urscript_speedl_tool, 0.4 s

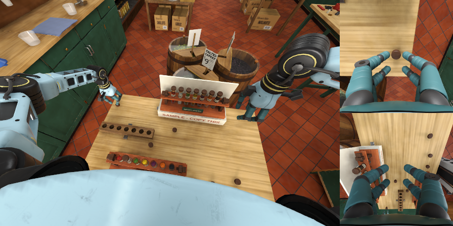R 270 374 224, 0 100 0, -17 0 -98, 30, tips 19 -23 131, 19 23 131, -19 23 131, -19 -23 131. L -351 622 458, 0 100 0, -99 0 16, 25, tips 18 20 132, 19 -21 132, -19 -21 131, -19 21 131. Base. Head 9 59. Camera 686, 0 86 51, 100 0 0

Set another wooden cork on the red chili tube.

speedl(in_tool([0.000, 0.000, 0.000, 0.00, 0.00, 0.00]), a=5) # right
rq_move(187) # right
set_thumb([0.000, 0.000, 0.000]) # right
set_index([0.000, 0.000, 0.000]) # right
set_middle([0.000, 0.000, 0.000]) # right
set_ring([0.000, 0.000, 0.000]) # right
speedl(in_tool([0.002, -0.002, 0.069, 0.00, -0.02, 0.00]), a=5) # left
rq_move(243) # left
set_thumb([0.000, -0.014, 0.000]) # left
set_index([0.000, 0.013, 0.000]) # left
set_middle([0.000, 0.010, 0.000]) # left
set_ring([0.000, -0.010, 0.000]) # left
set_base([0.000, 0.000, 0.000])
set_head([0.00, 0.00])
